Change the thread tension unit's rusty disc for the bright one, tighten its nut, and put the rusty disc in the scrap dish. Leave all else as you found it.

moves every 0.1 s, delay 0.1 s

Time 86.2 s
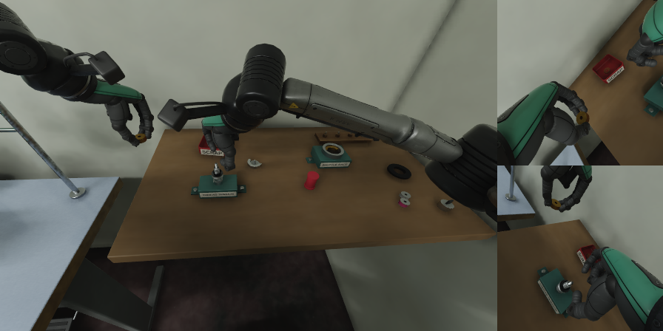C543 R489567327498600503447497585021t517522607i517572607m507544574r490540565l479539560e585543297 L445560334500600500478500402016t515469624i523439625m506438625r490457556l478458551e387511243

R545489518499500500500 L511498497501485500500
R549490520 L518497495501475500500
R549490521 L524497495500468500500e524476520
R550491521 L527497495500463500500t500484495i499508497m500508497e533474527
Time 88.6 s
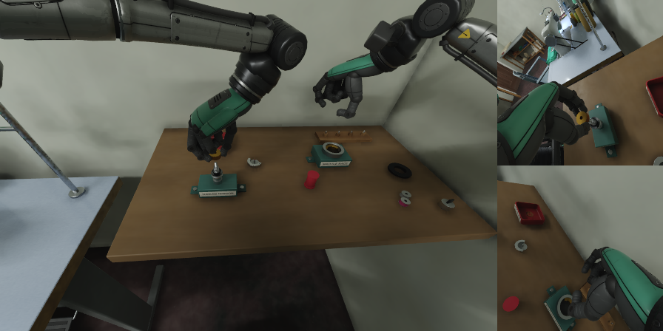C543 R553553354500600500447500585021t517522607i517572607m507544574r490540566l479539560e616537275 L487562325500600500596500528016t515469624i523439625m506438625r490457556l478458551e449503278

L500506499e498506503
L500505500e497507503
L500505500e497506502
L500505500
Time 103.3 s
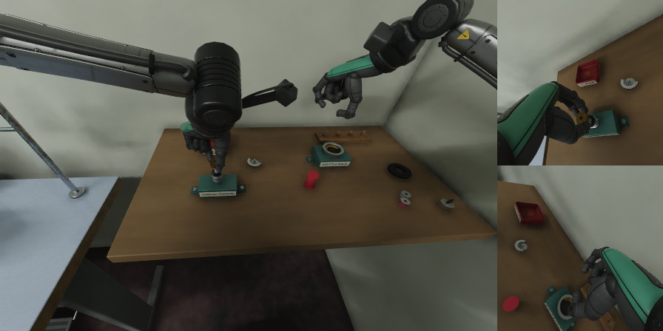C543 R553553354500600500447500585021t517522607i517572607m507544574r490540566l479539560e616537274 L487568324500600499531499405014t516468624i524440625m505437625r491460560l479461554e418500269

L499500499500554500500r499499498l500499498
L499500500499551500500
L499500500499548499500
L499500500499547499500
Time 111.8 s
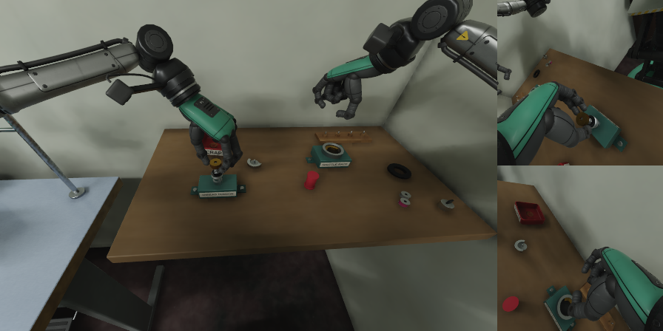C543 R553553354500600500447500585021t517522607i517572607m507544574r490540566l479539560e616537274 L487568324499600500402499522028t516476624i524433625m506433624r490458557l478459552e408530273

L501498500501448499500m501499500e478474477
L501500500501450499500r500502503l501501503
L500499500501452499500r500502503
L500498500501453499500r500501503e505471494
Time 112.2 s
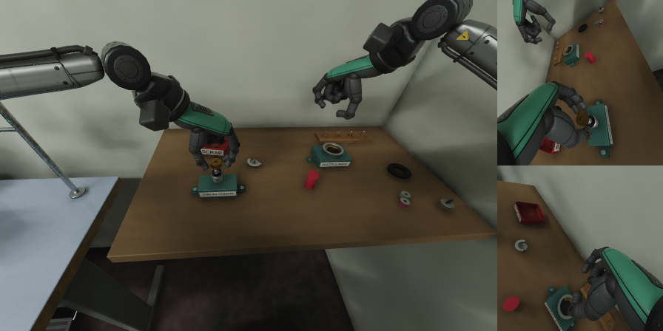C543 R553553354500600500447500585021t517522607i517572607m507544574r490540566l479539560e616537275 L487568324499600500414499448031t515476624i524430625m506431625r490459561l479461556e398520263

L501498500501452500500r500500502l500500502e513468500
L501499500500450500500e523469507
L501499501500447500500r500499502
L501500501501444500500e541478519
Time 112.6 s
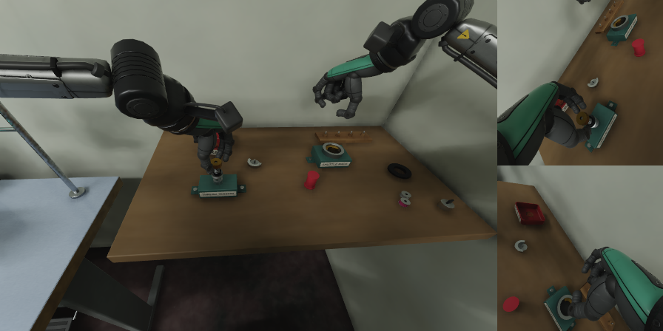C543 R553553354500600500447500585021t517522607i517572607m507544574r490540566l479539560e616537275 L487568324500600500467500406031t515476624i524430625m506430625r490461565l479461559e403508263

L501499501501442500500
L500499501500441501500e552487521
L500499500500441501500
L500499500500442501500e551500518
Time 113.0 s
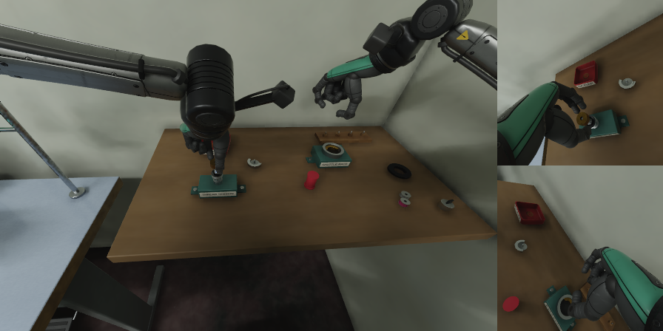C543 R553553354500600500447500585021t517522607i517572607m507544574r490540566l479539560e616537275 L487568324501600500546500411031t515476624i524430625m506430625r490460566l479461559e421501271

L500500499500442500500
L500500499500442500500
L500501499499442500500
L500500499499445500500e530516509
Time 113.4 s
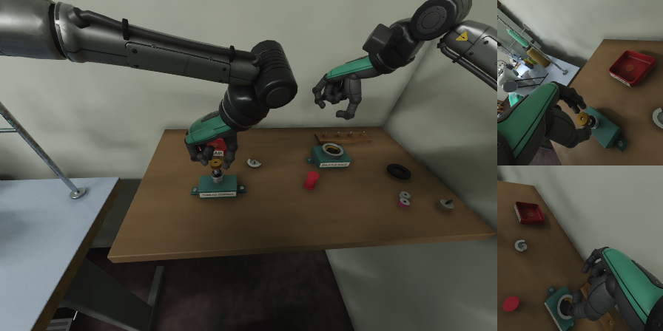C543 R553553354500600500447500585021t517522607i517572607m507544574r490540566l479539560e616537275 L487568325500600501597500475031t515476624i524430625m506430625r490460566l479461559e439504278

L500500499500463500500
hold
hold
hold
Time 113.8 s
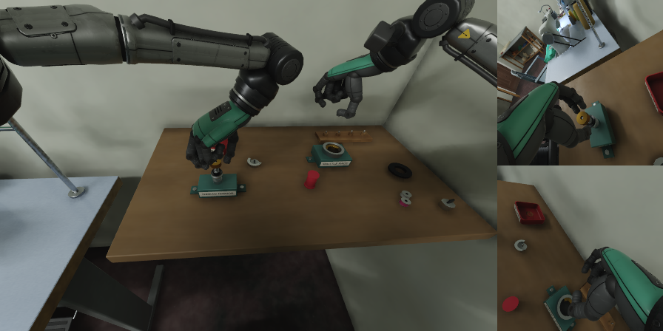C543 R553553354500600500447500585021t517522607i517572607m507544574r490540566l479539560e616537274 L487567324500600500596500529031t515476624i524430625m506430625r490460566l479461559e447508280

Lt500498500i500501500m500502500
Lt500495500i500504500m500504500
Lm500504500
L500500500500501500500t500496500i500504500m500504500
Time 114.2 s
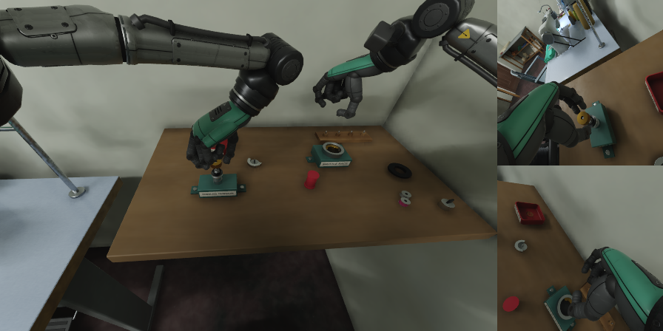C543 R553553354500600500447500585021t517522607i517572607m507544574r490540566l479539560e616537274 L487568324500600500596500528028t515474624i524431625m506432625r490460566l479461559e447508280

Lt500496500i500504500m500504500
L500499499500505500500t500496500i500504500m500504500e499495498
L501499500500524500500t500499500i500504500m499500500e498475489
L500499500500544500500t500502500i499505500m500499500e489465483
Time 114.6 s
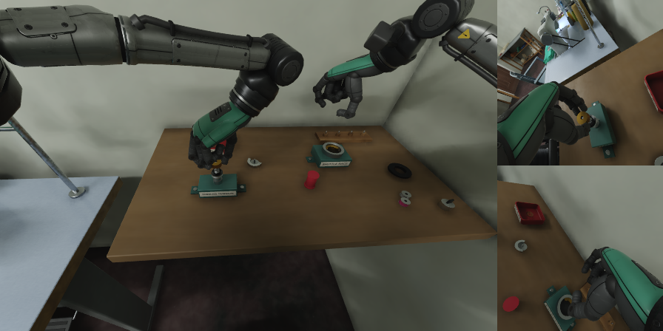C543 R553553354500600500447500585021t517522607i517572607m507544574r490540566l479539560e616537274 L487568324500600500597500525019t515470624i524436625m507436625r490460566l479461559e447507280

L500500499500555500500t501493498i499503499m500505498r500500499
L500500499499557500500t502484495i498506497m500508497r500500497l500499498
L501500500499558501500t502478493i498509496m499511496l501500497
L501499500500557501500r500500497l501499497
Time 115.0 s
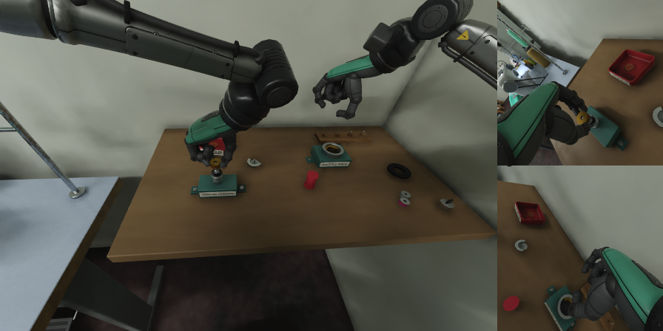C543 R553553354500600500447500585021t517522607i517572607m507544574r490540566l479539560e616537275 L487568324500600500589500455017t515469624i524438625m506437625r490460565l479461559e438497274

L500499499500557500500r500500497l501499498e450500482
L500499499499557500500r500500497l500500498
L500500499499557500500r500500497l500500498
L500500499499557500500e454520482
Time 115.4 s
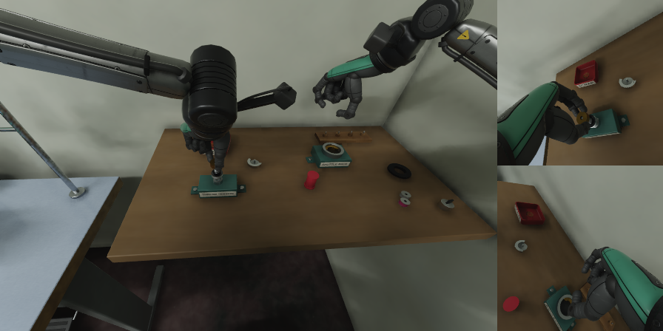C543 R553553354500600500447500585021t517522607i517572607m507544574r490540566l479539560e616537275 L487568324499600500527500404015t515468624i523438625m505437625r490460561l479460555e418497267

L499500499500553500500t501481493r500499497l500499498
L500500500500549500500
L500501500499546499500
L500501500499545499500r500499498l500499498
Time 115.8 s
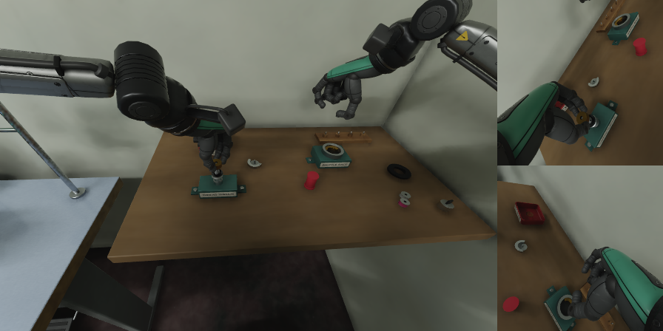C543 R553553354500600500447500585021t517522607i517572607m507544574r490540566l479539560e616537275 L487568324499600500452500412015t515468624i523438625m505437625r490459558l479460553e402506261

L500500500500545500500e493540509
L501501500500548500500e501548516
L500501500499552500500t501480493m501509496r499499499
L500501500499556500500
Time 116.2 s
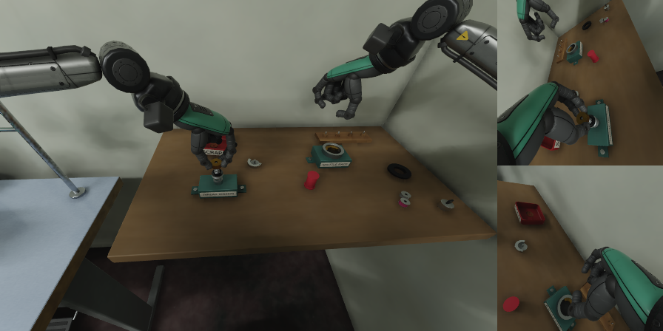C543 R553553354500600500447500585021t517522607i517572607m507544574r490540566l479539560e616537275 L487568324500600501408500460015t515469624i523439624m505438625r490458556l478459551e399522264

L501501499499558501500
L501501499499559501500
L501501499499557501500e549500527
L501501499499540501500
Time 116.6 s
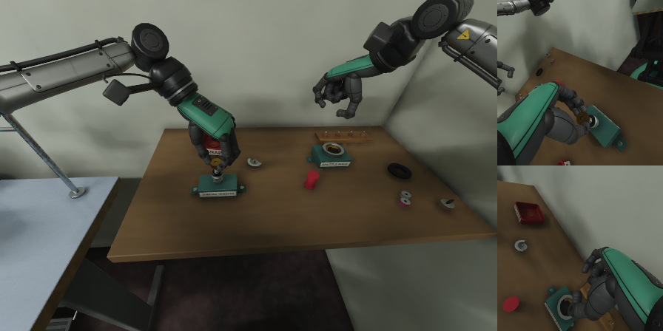C543 R553553354500600500447500585021t517522607i517572607m507544574r490540566l479539560e616537275 L486568324500600501408500539016t515469624i523439624m506438625r489458556l478458551e412531275

L501500498499518501500
hold
hold
Lt500487496i500504499m500505498
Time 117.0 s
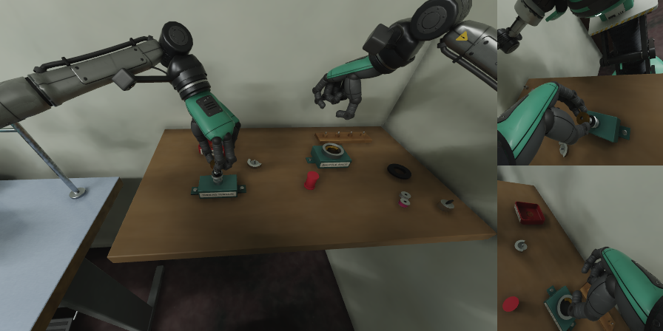C543 R553553354500600500447500585021t517522607i517572607m507544574r490540566l479539560e616537275 L486568324501600500427501568016t515469624i523439624m506438625r489458556l478458551e421530279

Lt500498500i500501500m500501500
L501501498500499502500t500501500i500499500m500499500
L501501499500495501500t500501500i500498500m500498500
L501501499500476501500t500501500i500497500m500497500e478497490
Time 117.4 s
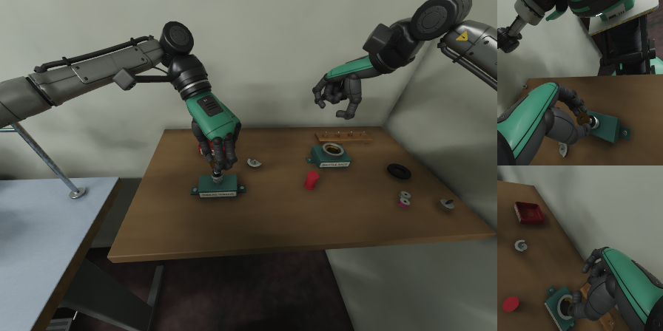C543 R553553354500600500447500585021t517522607i517572607m507544574r490540566l479539560e616537275 L486568324500600500426500567019t515472625i524438625m506437625r489458556l478458551e421530280

L500500499501456501500t500501499i500497500m500497500
L499500499501445500500t500504499i500495500m500495500r500501502l500501501e455492473
L500498499501443499500i500495500r500501504l500501503
L501498499501445499500i500496501e469480473
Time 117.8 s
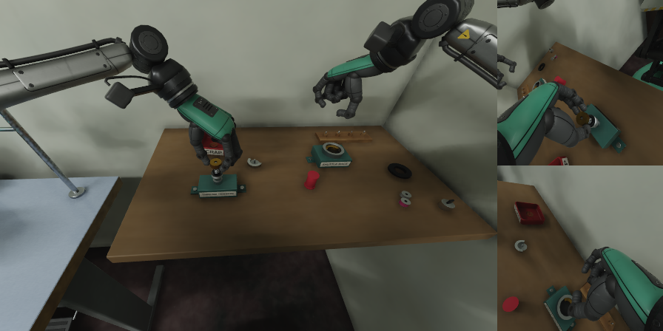C543 R553553354500600500447500585021t517522607i517572607m507544574r490540566l479539560e616537274 L487568324499600500401499512026t515475624i524434625m506433625r490458557l478459552e408528272

L501499499501447499500t500501501m500498501r500501506l501501506e478473476
L500499500501450499500l501500503
L500499500501453499500i500499500r500501505l500500503e498467486
L501498500500453500500r500500502l500500502
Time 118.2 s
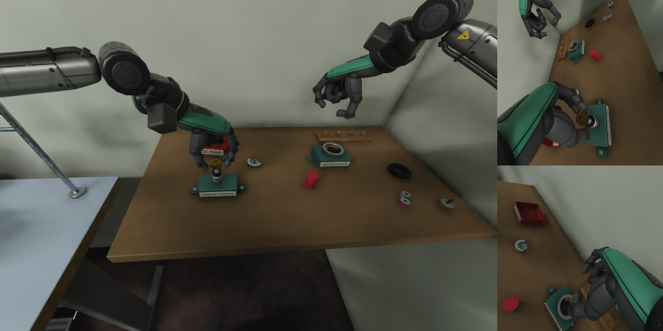C543 R553553354500600500447500585021t517522607i517572607m507544574r490540566l479539560e616537274 L487568324500600500419500441031t515477624i524431625m506430626r490460563l478460557e398518263

L501498500500453500500r500500502
L501499501501452500500e523470505
L501499501501448500500
L501499501501444500500l501501501e543475517
